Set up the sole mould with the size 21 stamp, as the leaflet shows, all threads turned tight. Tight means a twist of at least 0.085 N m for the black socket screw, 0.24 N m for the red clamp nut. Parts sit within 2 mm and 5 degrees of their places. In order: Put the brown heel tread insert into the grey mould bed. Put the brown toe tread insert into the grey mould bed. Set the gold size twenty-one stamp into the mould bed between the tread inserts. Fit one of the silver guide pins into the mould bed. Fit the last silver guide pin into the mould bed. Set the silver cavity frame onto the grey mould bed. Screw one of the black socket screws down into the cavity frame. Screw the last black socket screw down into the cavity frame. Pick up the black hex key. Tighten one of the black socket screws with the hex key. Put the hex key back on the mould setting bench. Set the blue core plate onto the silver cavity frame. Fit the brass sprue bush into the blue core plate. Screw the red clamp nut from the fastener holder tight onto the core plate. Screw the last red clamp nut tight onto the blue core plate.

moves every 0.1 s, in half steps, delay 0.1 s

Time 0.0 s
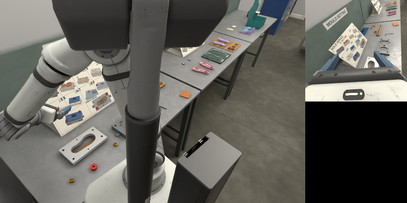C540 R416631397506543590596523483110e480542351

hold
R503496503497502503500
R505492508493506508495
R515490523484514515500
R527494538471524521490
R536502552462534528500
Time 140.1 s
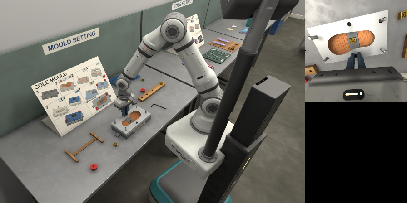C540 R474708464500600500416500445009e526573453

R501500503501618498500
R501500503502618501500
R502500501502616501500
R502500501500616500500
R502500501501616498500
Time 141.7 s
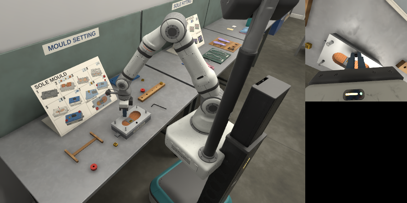C540 R474708464500600500499500600015e526573453

R500500500500492500500
R500500500500450500500
R501500503500408500500
R501500503500386500500
R500498500500382500500
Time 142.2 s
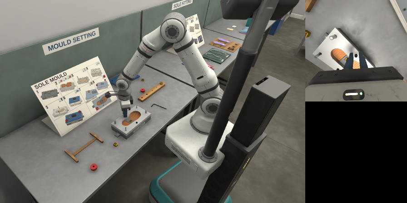C540 R474708464500600500456500590017e526573453

R500498500500382500500
R500500500500382500500
R500500500500380500500
R500500500500380500500
R500498500500382500500
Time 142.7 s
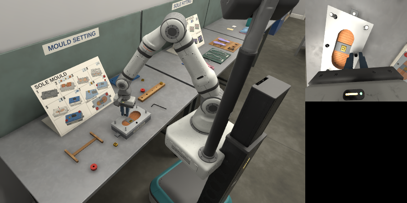C540 R474708464500600500400500501017e526573453

R500498500500382500500
R500500500500382500500
R500500500500382500500
R500500500498382499500
R500500500500380500500
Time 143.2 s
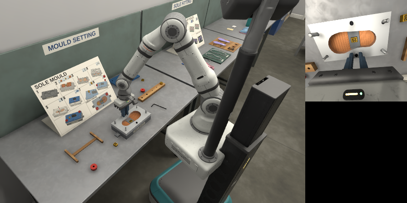C540 R474708464500600500452500412017e526573453

R500500500500380500500
R500498500500382500500
R500498500500382500500
R500500500500382500500
R500500500500380500500
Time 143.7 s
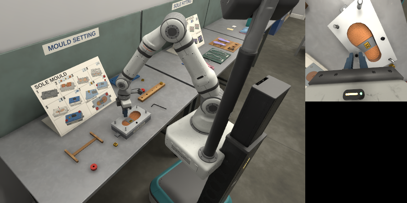C540 R474708464500600500556500417017e526573453

R500500500500380500500
R500498500499382502500
R500498500499382502500
R502500501500382500500
R502500501500390500483
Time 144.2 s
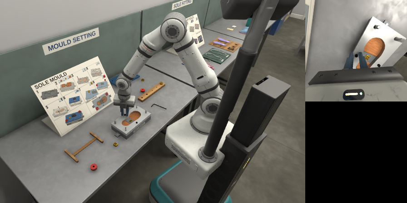C540 R474708464500600500598500522017e526573453

R500500500500430500500
R500498500500474500500
hold
R502500501500508500500
R502500501500548500500
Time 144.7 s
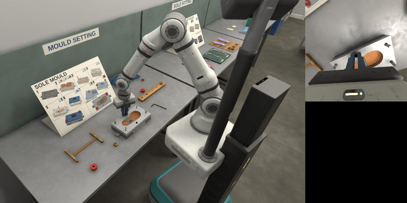C540 R474708464500600500587500549009e526573453

R502500501500592500500
R500500500500614500500
R500500500501618498500
R500500500501618498500
R500500500500618500500
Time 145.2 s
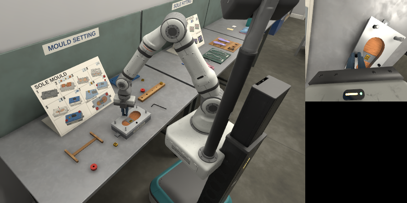C540 R474708464500600500594500466009e526573453

R498500499500620500500
R498500499500620500500
R497500501500618500500
R497500501500618500500
R497500501502618501500
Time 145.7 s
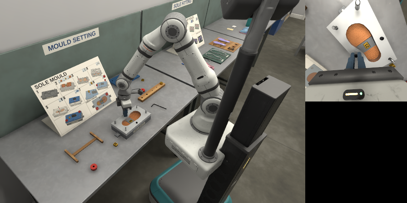C540 R475708464500600500513499401009e526573453

R497500501502618501500
R497500503500618500500
R497500503500620500500
R499500504502620501500
R499500504502618501500
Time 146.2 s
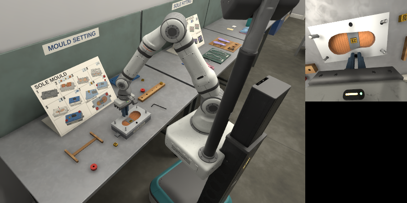C540 R474708464500600499418500443009e526573453

R499500504502618501500
R499500504502618501500
R500500504501618498500
R500500504501618498500
R500500504503620499500
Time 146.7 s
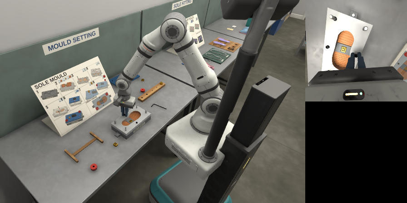C540 R474708464500600499411501546009e526573453

R500500504502620501500
R502500505500618500500
R503500503501610498500
R503500503501570498500
R503500503503526499500
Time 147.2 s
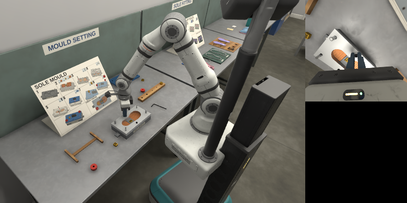C540 R474708464500600499497501600009e526573453

hold
hold
R503500503500500500510
R503500503500500500508
hold
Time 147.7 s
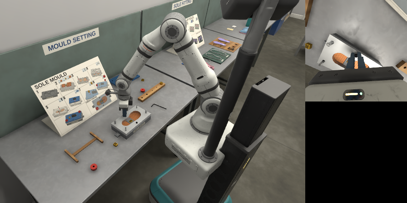C540 R474708464499600500500500600009e526573453

hold
R500500500501490498500
R499500497500450500500
R499500497500408500500
R501498498500386500500
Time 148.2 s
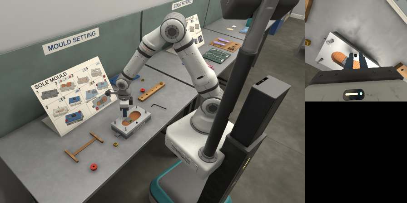C540 R474708464500600500475500597017e526573453

R500498500500382500500
R500500500499382502500
R500500500499382502500
R500500500500380500500
R500498500500380500500
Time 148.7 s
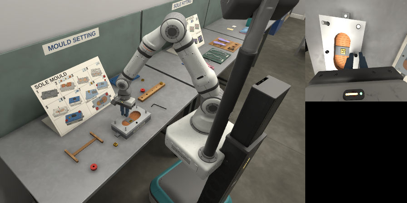C540 R474708464500600500403500524017e526573453

R500500500500382500500
R500500500500382500500
R500500500500382500500
R500498500500382500500
R500498500500382500500
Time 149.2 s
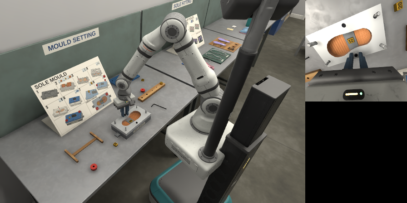C540 R474708464500600500434500425017e526573453

R500500500500380500500
R500500500500380500500
R500500500500382500500
R500500500500382500500
R500500500500382500500
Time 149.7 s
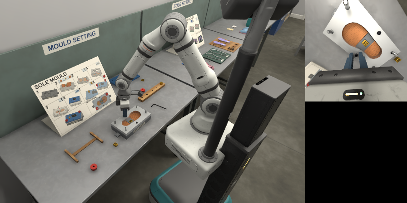C540 R474708464500600500537500407017e526573453

R500498500500382500500
R500498500499380502500
R500500500499380502500
R502500501500382500500
R500500500500382500500
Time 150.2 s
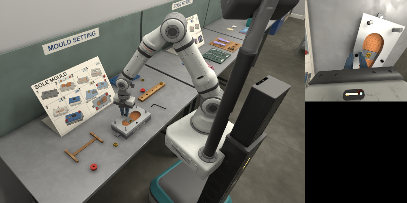C540 R474708464500600500599500490017e526573453

R500500500500390500483
R500500500500430500500
R500498500500474500500
hold
hold
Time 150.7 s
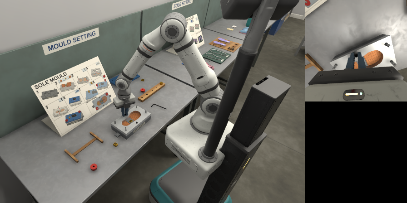C540 R474708464500600500586500551009e526573453

hold
R500498500500508500500
R500498500500548500500
R500498500500592500500
R500498500500614500500
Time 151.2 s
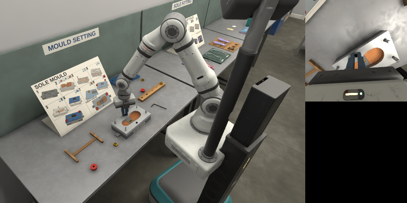C540 R474708464500600500600500509008e526573453

R498498499500618500500
R498498499500618500500
R498498499500618500500
R498498499500618500500
R498498499500618500500
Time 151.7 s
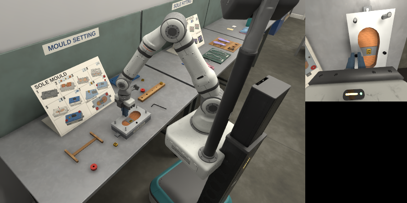C540 R474708464500600500554500416008e526573453

R498498499500618500500
R497498501500618500500
R497498501500620500500
R497498501500620500500
R497500501502618501500
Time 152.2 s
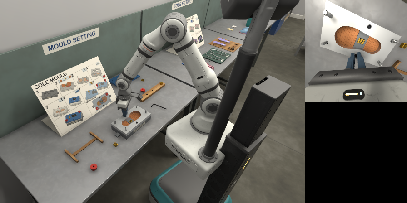C540 R474708464500600499459500409008e526573453

R497500501502618501500
R497500503500618500500
R497498503500618500500
R497498503500618500500
R499500504502620501500
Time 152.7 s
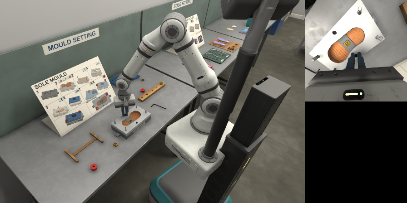C540 R474708464500600499400500493008e526573453

R499500504502620501500
R499500504502618501500
R499500502500618500500
R499498502501618498500
R499498502501618498500
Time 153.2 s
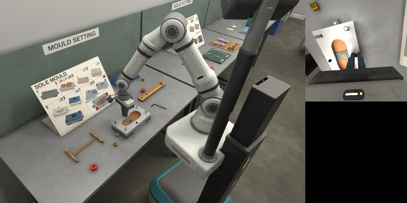C540 R474708464500600500448500586008e526573453

R499500502502610501500
R501498503502570501500
R501498503500526500500
hold
hold
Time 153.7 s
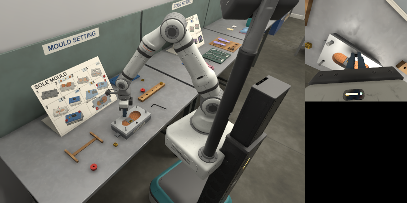C540 R474708464500600500499500600008e526573453

R500498500500500500510
R500498500500500500509
hold
R502500501
R502500501502492501500
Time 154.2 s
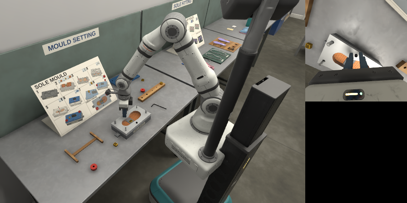C540 R474708464500600500499500600017e526573453

R500500500502452501500
R500500500500406500500
R500500500500386500500
R500500500500382500500
R501500498500382500500
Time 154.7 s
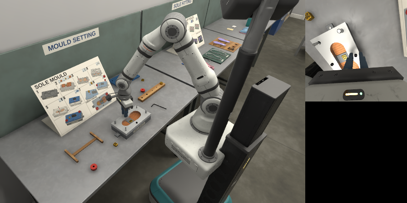C540 R474708464500600500429500570017e526573453

R500500500500382500500
R500500500500382500500
R500498500500380500500
R500500500500380500500
R500500500500382500500
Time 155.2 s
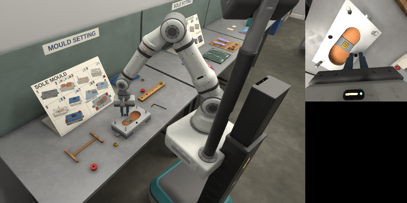C540 R474708464500600500405500469017e526573453

R500500500500382500500
R500498500500382500500
R500498500500382500500
R500500500500380500500
R500500500500380500500
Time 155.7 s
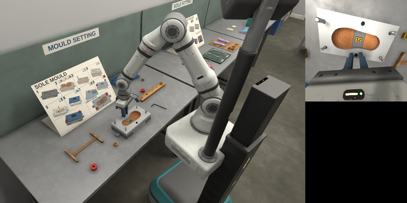C540 R474708464500600500483500401017e526573453

R500500500500382500500
R500498500500382500500
R500500500500382500500
R500500500500382500500
R500500500500382500500
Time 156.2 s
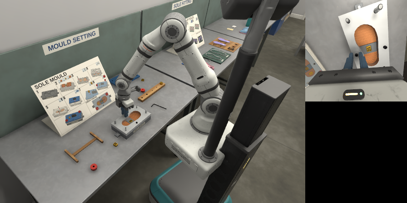C540 R474708464500600500579500439017e526573453

R500498500500380500500
R500498500500380500500
R500500500499382502500
R501500498499390502482
R502500501500430500500
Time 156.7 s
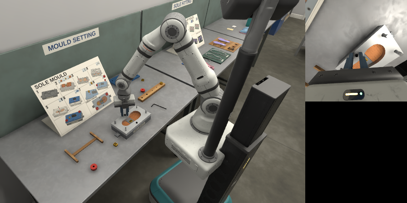C540 R474708464500600500591500541017e526573453

R500500500500474500500
R500500500500496500500
hold
hold
R498500499500508500500
R498500499500548500500
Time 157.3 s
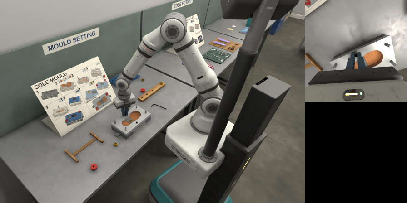C540 R474708464500600500586500551008e526573453

R498500499500592500500
R498500499500616500500
R498500499500620500500
R498500499500620500500
R498500499500620500500
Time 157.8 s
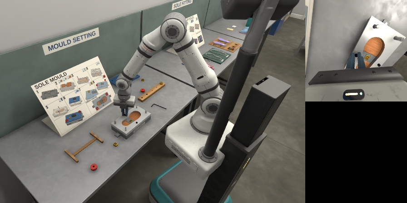C540 R474708464500600500594500467008e526573453

R498500499500622500500
R498500499500622500500
R498500499500620500500
R498500499500620500500
R497500501500620500500
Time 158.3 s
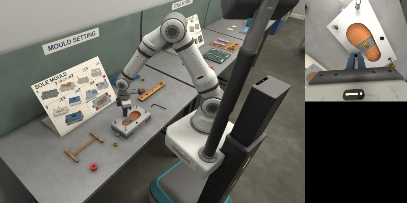C540 R474708464500600500514500401008e526573453

R497500501500620500500
R497500501502620501500
R497500501502620501500
R497500501500620500500
R497500501500622500500
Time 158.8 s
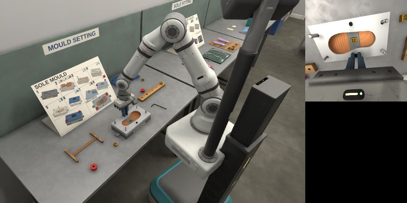C540 R474708464500600500419500442008e526573453

R497500501502622501500
R497500501502620501500
R497500501500620500500
R499500502500620500500
R499500502502620501500
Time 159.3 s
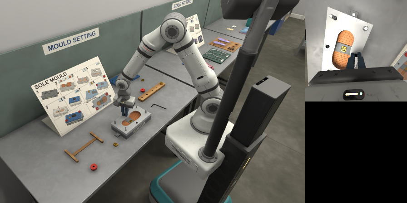C540 R474708464501600500416501555008e526573453

R499500502502620501500
R499500502500620500500
R499500502500612500500
R499500502502570501500
R500500500502526501500
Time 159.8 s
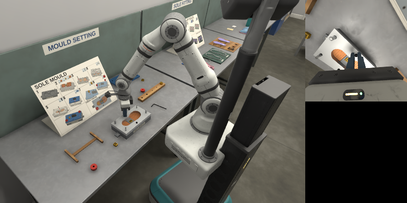C540 R474708464500600500494500600008e526573453

hold
hold
R500500500500500500510
R500500500500500500509
hold
hold
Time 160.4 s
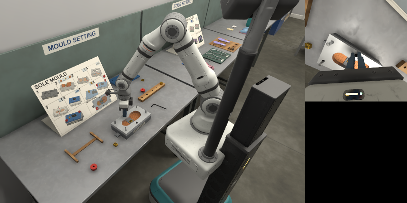C540 R474708464500600500499500600014e526573453

R500500500500492500500
R500498500500450500500
R500498500500408500500
R500500500500386500500
R500500500500382500500
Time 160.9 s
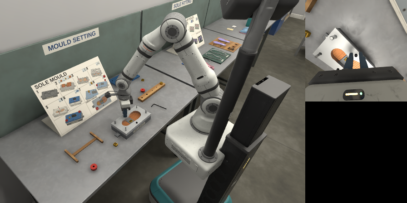C540 R474708464500600500455500590017e526573453

R500500500500382500500
R500498500500382500500
R500500500500380500500
R500500500498380499500
R500500500498382499500
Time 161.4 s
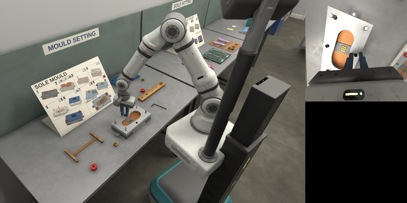C540 R474708464500600500400500501017e526573453

R500498500500382500500
R500500500500382500500
R501500498500382500500
R500500500499382502500
R502498501499380502500
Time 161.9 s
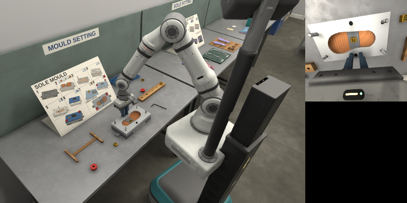C540 R474708464500600500452500412017e526573453

R502498501500380500500
R500500500500382500500
R500500500500382500500
R500500500500382500500
R500500500500380500500
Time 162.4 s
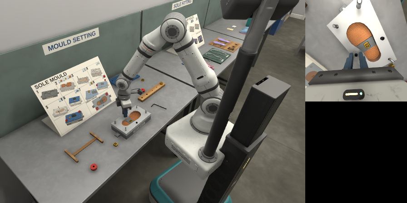C540 R474708464500600500556500417017e526573453

R500500500500380500500
R500500500500382500500
R500498500499382502500
R500498500499382502500
R500500500500390500482
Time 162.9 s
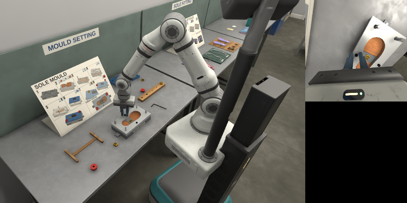C540 R474708464500600500599500511017e526573453

R500500500500430500500
R500500500500474500500
hold
hold
hold
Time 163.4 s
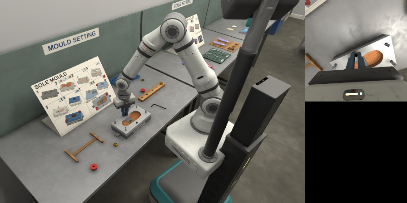C540 R474708464500600500586500551008e526573453

R500500500500508500500
R500500500500548500500
R500500500500592500500
R498500499500614500500
R498500499500618500500
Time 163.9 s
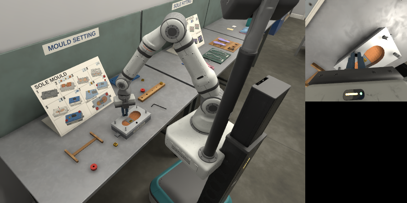C540 R474708464500600500600500498008e526573453

R498500499500618500500
R498500499500618500500
R498500499500618500500
R498500499500618500500
R498500499500618500500
